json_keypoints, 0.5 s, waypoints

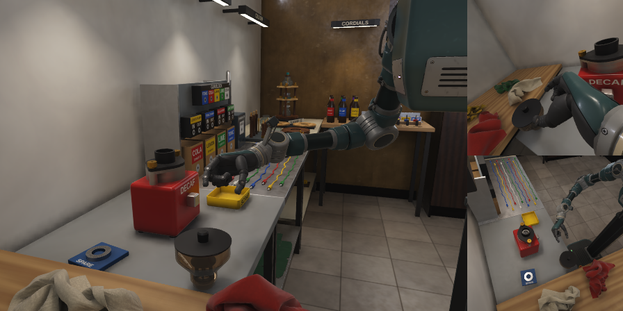R 458 -19 905, -6 89 -46, 97 16 18, 43, tips 15 6 124, 15 83 126, 6 44 74, -10 40 66, -22 39 60. Base. Camera 183 679 1167, 32 -92 -25, -95 -33 -1
{"arm": {"points": [465.5, -125.2, 959.8, 427.5, -23.7, 899.5, 488.4, -13.7, 910.6], "thumb": [14.6, 5.8, 124.4], "index": [14.8, 83.3, 125.5], "middle": [6.4, 43.7, 74.1], "ring": [-10.3, 39.9, 65.9], "little": [-21.7, 39.4, 60.1]}, "base": [0.0, 0.0, 0.000]}

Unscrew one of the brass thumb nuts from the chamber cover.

{"arm": {"points": [543.1, -162.5, 1043.0, 506.1, -85.9, 954.4, 557.2, -75.5, 957.4], "thumb": [15.3, 15.7, 123.9], "index": [15.5, 74.1, 125.0], "middle": [6.4, 43.7, 74.4], "ring": [-10.3, 40.0, 65.4], "little": [-21.4, 39.4, 60.0]}, "base": [-0.1, 0.1, 0.000]}
